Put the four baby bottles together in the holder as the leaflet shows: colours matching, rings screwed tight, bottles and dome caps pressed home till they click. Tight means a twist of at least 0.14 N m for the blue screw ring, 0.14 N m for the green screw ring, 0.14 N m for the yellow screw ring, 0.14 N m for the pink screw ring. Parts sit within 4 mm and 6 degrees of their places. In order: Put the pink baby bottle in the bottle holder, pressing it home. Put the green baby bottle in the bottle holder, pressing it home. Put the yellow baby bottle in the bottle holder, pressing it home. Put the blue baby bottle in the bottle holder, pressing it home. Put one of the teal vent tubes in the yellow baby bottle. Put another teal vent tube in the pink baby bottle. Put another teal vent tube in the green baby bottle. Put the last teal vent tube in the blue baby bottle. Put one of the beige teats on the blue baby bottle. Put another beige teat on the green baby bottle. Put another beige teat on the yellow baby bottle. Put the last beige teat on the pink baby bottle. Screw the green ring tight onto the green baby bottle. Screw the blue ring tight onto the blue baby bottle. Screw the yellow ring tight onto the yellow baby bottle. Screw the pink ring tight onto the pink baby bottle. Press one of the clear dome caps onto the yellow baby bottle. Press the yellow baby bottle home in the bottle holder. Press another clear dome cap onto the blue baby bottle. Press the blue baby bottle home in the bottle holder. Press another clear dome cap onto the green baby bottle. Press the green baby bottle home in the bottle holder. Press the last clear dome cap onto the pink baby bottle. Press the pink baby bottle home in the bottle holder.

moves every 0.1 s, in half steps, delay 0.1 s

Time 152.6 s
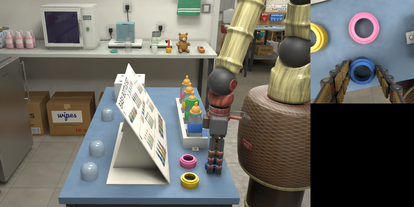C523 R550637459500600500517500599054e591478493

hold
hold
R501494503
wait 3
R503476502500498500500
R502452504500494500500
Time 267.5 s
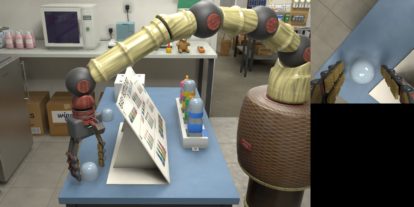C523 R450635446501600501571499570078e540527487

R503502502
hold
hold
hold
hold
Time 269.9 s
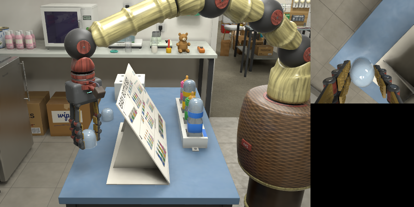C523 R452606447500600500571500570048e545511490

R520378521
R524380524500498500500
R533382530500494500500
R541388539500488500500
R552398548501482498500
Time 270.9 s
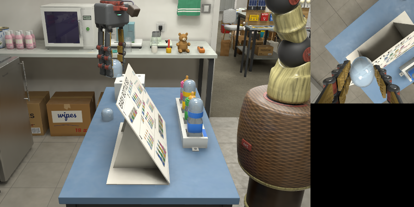C523 R473559466499600500557501582048e571475506

R587526582501478498500
R588528580501478498500
R588530580501478498500
R588528580501478498500
R588530580501478498500
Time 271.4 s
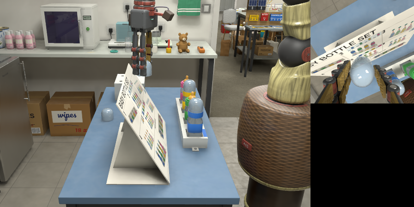C523 R494565486499600500540501592048e590463517

R585528581501478498500
R585528581501478498500
R586530579501478498500
R586532579503478499500
R586538579503478499500
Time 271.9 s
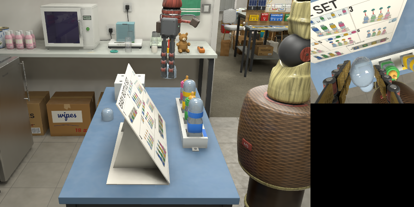C523 R516573506499600499521501598048e608457526

R583540577503478499500
R577546571501480498500
R567548561501482498500
R546548542501486498500
R524540524503492499500
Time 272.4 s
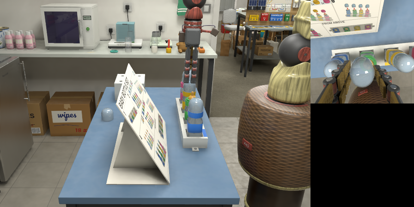C523 R536585524500600499503501600048e621456530

R510522510
R505506503
hold
hold
hold
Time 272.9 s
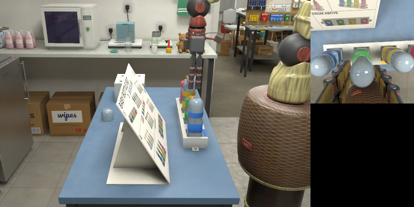C523 R539591527500600500500500600048e621457530

R502514501
R502532501
R503546499
R503546499
R503534502
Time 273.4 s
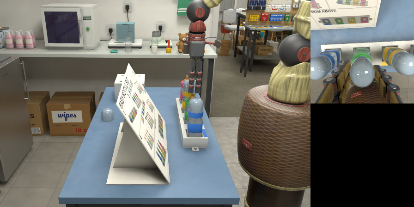C523 R539596527500600500500500600048e617458530

R503524502
R502514501
R502514501
R502516501
R502520501
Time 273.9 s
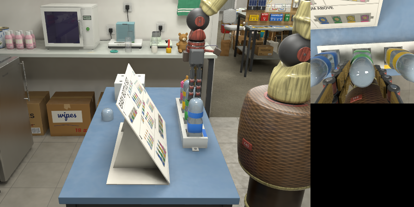C523 R539602527500600500500500600049e613459530

R502520501
hold
hold
R505506503
R503502502
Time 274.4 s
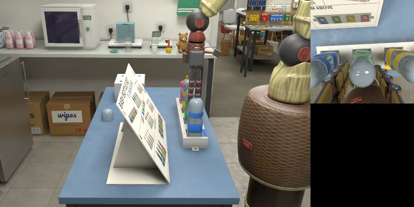C523 R539603526500600500500500600052e612460530

R503498502
R503494502
R503492502
R503490502
hold
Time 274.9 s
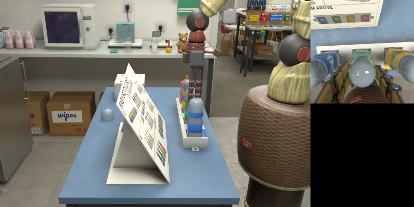C523 R539603526500600500500500600053e613460530

hold
hold
R502498501500500500517
R502500501
hold
hold
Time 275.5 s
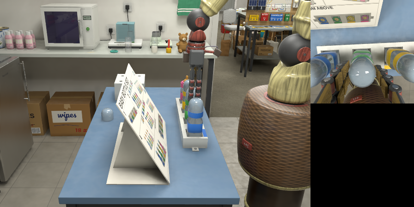C523 R539603527499600500500500600053e613459530

hold
hold
hold
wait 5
R503498499
hold
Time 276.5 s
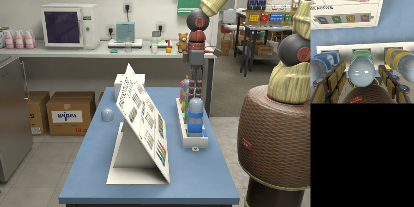C523 R539603527500600500500500600070e613460530

hold
hold
R499512502500504500500
R499528502500508500500
R499550502500510500500
R502562501500510500500
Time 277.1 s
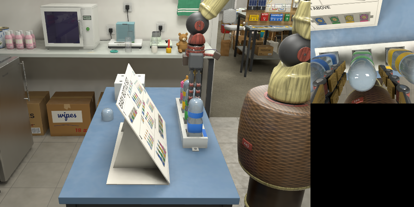C523 R539607526500600500503500600070e610460530

R503564502
R504554501
R502536501
R503524499
R502510501
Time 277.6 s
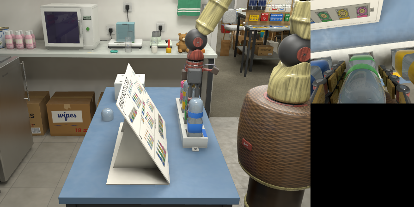C523 R539621526500600500507500600070e599466529

hold
hold
R502498501500500500470
hold
hold
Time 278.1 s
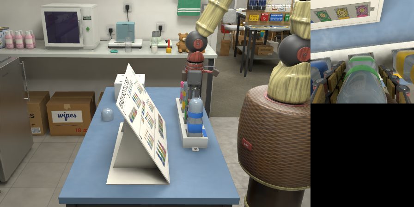C523 R539622526500600500507500600070e598466529

hold
hold
hold
hold
hold
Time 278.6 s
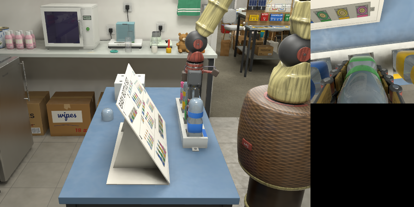C523 R539622526500600500507500600054e598466529

hold
hold
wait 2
R502498501500492500500
R502498501500486500500
R502498501500488500500
